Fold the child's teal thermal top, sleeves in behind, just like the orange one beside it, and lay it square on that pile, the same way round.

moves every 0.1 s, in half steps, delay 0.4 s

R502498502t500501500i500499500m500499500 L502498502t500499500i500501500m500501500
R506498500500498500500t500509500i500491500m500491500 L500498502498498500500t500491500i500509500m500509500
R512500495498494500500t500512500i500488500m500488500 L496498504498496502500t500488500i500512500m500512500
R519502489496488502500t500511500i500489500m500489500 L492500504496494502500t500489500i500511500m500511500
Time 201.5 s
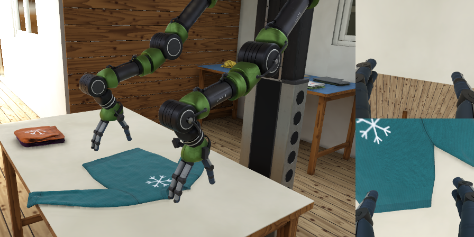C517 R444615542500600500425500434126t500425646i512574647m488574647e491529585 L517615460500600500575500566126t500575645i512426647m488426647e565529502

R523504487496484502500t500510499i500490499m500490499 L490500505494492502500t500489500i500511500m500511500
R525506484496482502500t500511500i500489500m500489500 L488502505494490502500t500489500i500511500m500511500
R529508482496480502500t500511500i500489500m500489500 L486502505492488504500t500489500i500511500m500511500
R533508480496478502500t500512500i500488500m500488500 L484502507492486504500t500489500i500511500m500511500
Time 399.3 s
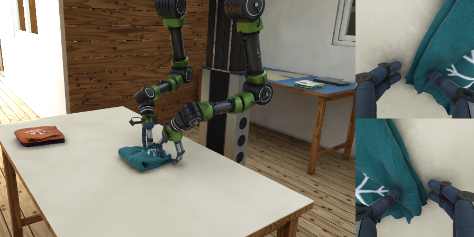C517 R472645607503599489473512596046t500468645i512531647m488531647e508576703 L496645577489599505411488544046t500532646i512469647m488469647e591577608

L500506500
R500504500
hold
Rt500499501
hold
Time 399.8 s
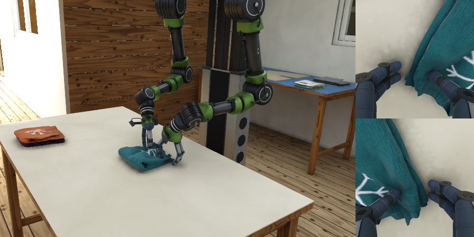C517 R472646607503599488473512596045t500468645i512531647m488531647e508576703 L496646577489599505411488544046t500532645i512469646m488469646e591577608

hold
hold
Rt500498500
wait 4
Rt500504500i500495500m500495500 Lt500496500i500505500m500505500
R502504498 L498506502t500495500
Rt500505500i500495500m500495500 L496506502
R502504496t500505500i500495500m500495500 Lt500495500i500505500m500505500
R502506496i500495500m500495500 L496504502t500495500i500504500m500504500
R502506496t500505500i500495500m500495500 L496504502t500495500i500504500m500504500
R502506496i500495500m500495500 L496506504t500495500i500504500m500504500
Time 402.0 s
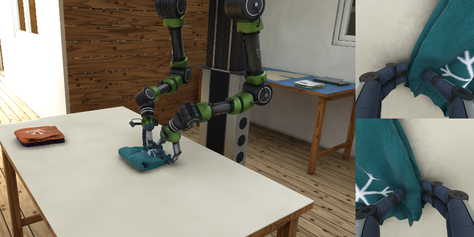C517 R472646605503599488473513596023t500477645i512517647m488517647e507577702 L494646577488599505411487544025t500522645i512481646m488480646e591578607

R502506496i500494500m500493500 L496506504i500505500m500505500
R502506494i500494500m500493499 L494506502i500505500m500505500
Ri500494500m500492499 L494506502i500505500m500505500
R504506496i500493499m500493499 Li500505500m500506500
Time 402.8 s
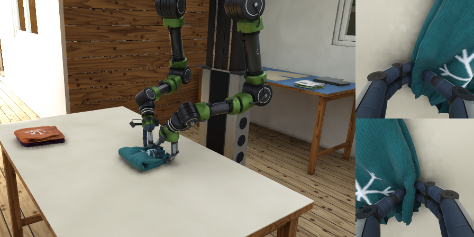C517 R473646603503599488473512596012t500477645i512507648m488506648e506577702 L492646578489599505411488544015t500522645i512490647m488489647e590578606

Rt500524490i500484491m500483490 Lt500495499i500506497m500507497
Lt500484495i500512493m500513493
R500506502 Lt500476490i500517489m500518489
L500506502i500515491m500517490
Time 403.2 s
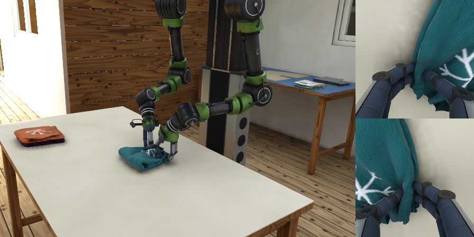C517 R473646603503599488473513596006t500478644i512502646m488501646e505577702 L492646578489599505411488544011t500523645i512495647m488494648e590578606

hold
hold
hold
hold
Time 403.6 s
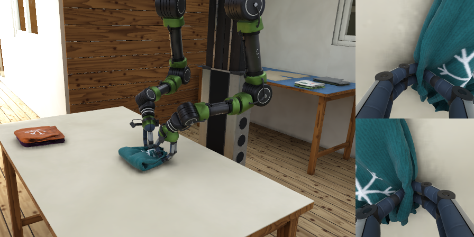C517 R473646603503599488473512596004t500480644i512501645m488500646e505577701 L492646578489599505411487544003t500520644i512501645m488499645e590578605

hold
R500504502 L502502500
R500500502504500500500 L502500500500500496500
R500496502 L502496500
R498492502506500498500 L500492500500498494500
R498486500506502498500 L500486498500498494500
R498482500506502498500 L500480498502498494500
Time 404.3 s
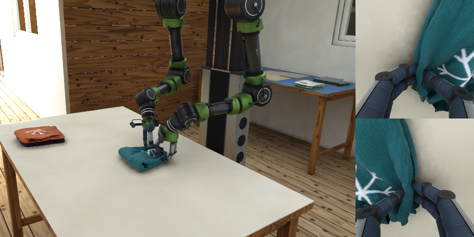C517 R473646603503599488473512596004t500480644i512501645m488500646e505577701 L492646578489599505411488544003t500520643i512501645m488499645e590578605

R498478498506502498500 L500476498502498494500
R496474500508500500500 L498474496502496494500
R494470498 L498470496500496494500
R494468496506502502500 L496468496498496494500
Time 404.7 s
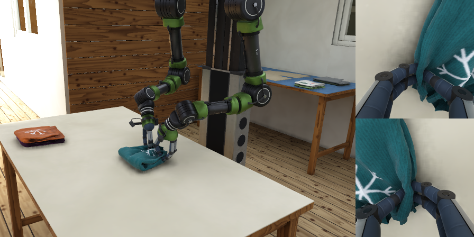C517 R472644603504600491474510596003t500480644i512501645m488501646e505578700 L492644578492600505410491543002t500519643i512501645m488499645e589578605

R494466494506502502500 L494466494496498494500
R492464495506502504500 L492466493496498494500
R490464495506502504500 L491464491496498494500
R490466493504502504500 L491466491
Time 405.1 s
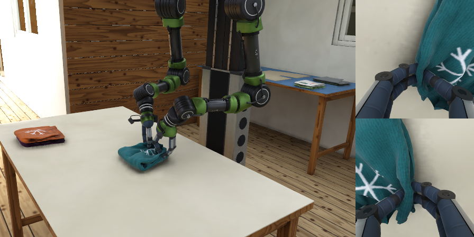C517 R471639603504600495474506596003t500480644i512501645m488501646e504578699 L492640577496600505409494541002t500519643i512500645m488499645e588579604

R490468493504502504500 L491468491496500496500
R490470493 L491470491496500496500
R492474495504500502500 L494474492
R494478496502500502500 L494478494498498498500
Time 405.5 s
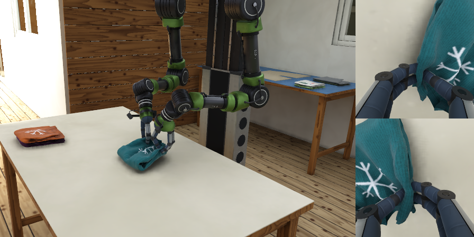C517 R470634601502600498475502597003t500480644i512501645m488501646e502579697 L490634576499600503408498540002t500519643i512500645m488499645e586579602

R496484498
hold
L500496500
hold
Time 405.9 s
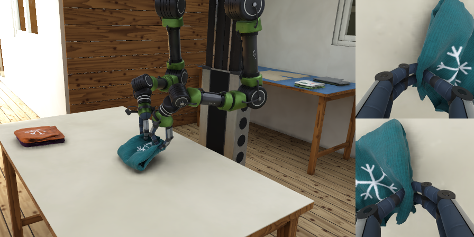C517 R468629600501600500476500597003t500480644i512501646m488501646e501579695 L489630574500600501408500540002t500519643i512500645m488499645e584580601

hold
hold
hold
L502500502
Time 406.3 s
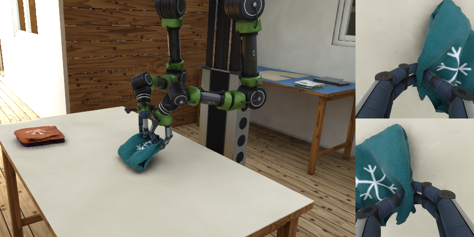C517 R468628600501600500476500597003t500480644i512501646m488501646e501580694 L488629574501600500408500539002t500519643i512500645m488499645e583580601

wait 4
R498492498 L498492498
R496484496500502500500 L496482496
R492476493 L492474493
R489470491 L489468491498502500500
R485464489500502502500 L485462489
R483460487 L483458487
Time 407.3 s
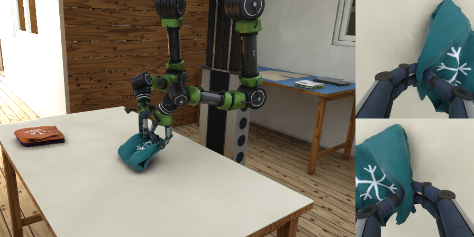C517 R468628600501600500476500597003t500480644i512501646m488501646e501580694 L488628574501600501408500539002t500519643i512500645m488499645e583580601

R481454483 L481454483
R479450483500502500500 L479450481
R477446479 L475446480500502500500
R473446480500502500500 L471444480
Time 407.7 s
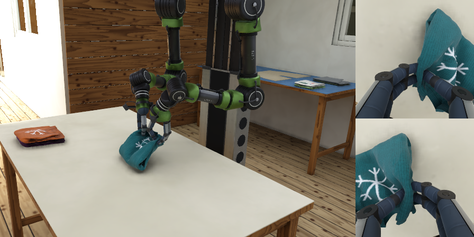C517 R465623598500600500477500597003t500480644i512502646m488501646e500580691 L486623572501600500408501540002t500519643i512500645m488499645e579581599

R470442476500502502500 L468440476500502502500
R466438476500504502500 L464438474500502502500
R462436474 L460436472
R458434473500504500500 L456434471500504500500
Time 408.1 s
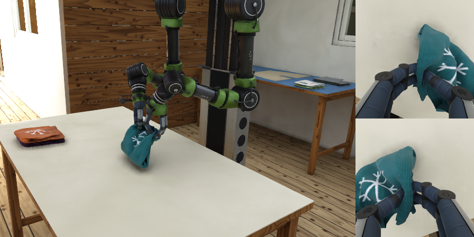C517 R461614595500600500477500597003t500480644i512502646m488501646e497581684 L482614569501600500409501541002t500519643i512500645m488499645e572582596

R456436471500504500500 L454434469
R454438471500504500500 L450436469500504500500
R452442473500504500500 L450442469500504500500
R452446475500504500500 L448448471
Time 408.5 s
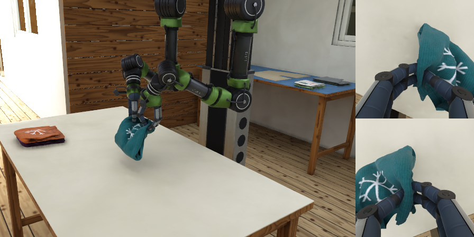C517 R456606591499600500479500598003t500480644i512502646m488501646e493582678 L476606565500600500409500542002t500519643i512500645m488499645e565582593

R452452477 L450454473498504500500
R454458477500504502500 L450458475498504500500
R457464479 L453462479
R457468481500504500500 L455466481500504500500
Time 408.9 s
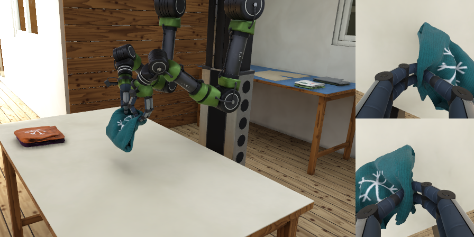C517 R447594586500600500481500598003t500481644i512502646m488501646e484581664 L467594559500600500410500544002t500519643i512500645m488499645e548580585

R459472485500504500500 L457472483
R461474486 L459476485500504502500
R465478488 L461480486
R469482490500502500500 L465482488
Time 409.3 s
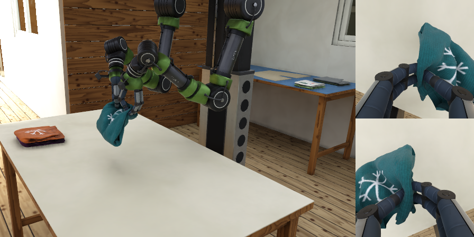C517 R439588582499600500483499599003t500481644i512502646m488501646e478579656 L458587555500600500411501546002t500519643i512500645m488499645e538577579

R473486492 L471484490
R478488495 L478488493500502500500
R486492497498502502500 L486492497
L494496498
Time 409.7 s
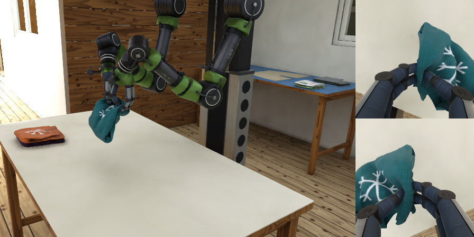C517 R432584579500600501485499599003t500481644i512502646m488501646e473577651 L451584552500600500412500547002t500519643i512500645m488499645e531573576

hold
hold
hold
hold
